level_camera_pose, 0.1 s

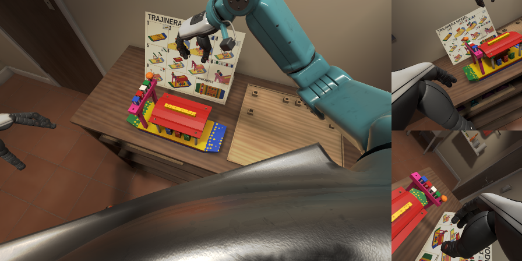R -3 357 428, 5 99 15, -93 -1 37, 39, tips 15 20 125, 21 74 126, 4 74 126. L -415 417 173, 29 95 -8, -27 0 -96, 96, tips 15 12 123, 21 -106 124, 4 -106 125. Base. Head -17 63. Camera 680, 0 89 45, 100 0 0
R499589357505599515407499537039t500500500i500500500m500500500 L396604293529595492473500404096t500500500i500500500m500500500 B500500500 E500500

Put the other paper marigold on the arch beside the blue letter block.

R513591352504599515406499533040 E501499
